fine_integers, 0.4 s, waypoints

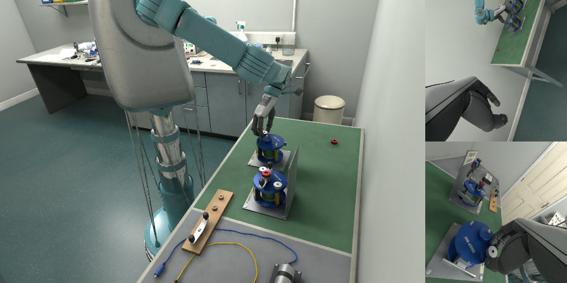R 338 -275 101, 0 0 -100, -93 -37 0, 27, tips 14 26 124, 24 68 125, 6 67 125. L 459 298 210, 31 14 -94, -42 91 0, 11, tips 16 -28 124, 16 -65 125, 6 -43 74. Base. Camera -105 -1093 656, 24 81 -53, 94 -33 -9
33842,-27507,10145,25943,-17667,-56,2672,1450,2582,12415,2422,6771,12546,634,6738,12515,45883,29782,21045,-6028,27336,1068,1084,1555,-2839,12416,1556,-6541,12514,642,-4304,7429,0,0,0

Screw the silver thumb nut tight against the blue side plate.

33831,-27569,10078,25850,-17795,-55,1655,1463,3082,12415,2424,6182,12550,635,6254,12515,45889,29749,21035,-6026,27338,1067,1086,1552,-2793,12416,1528,-6461,12513,635,-4293,7369,2,-3,0
